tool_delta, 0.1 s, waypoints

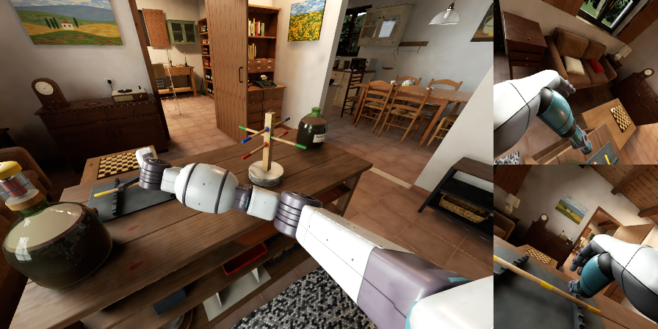R -415 430 629, -31 79 53, -39 -61 69, 23, tips 21 36 153, 33 79 155, 9 79 155. L -692 164 110, -2 51 86, 93 -31 21, 119, tips 21 14 152, 30 -130 154, 6 -130 154. Base. Camera 523, 0 55 84, 100 0 0

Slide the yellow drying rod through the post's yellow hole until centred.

R500488516500500500499t500500500i500500500m500500500 L501500500500500500500i500500500m500500500 B500501500
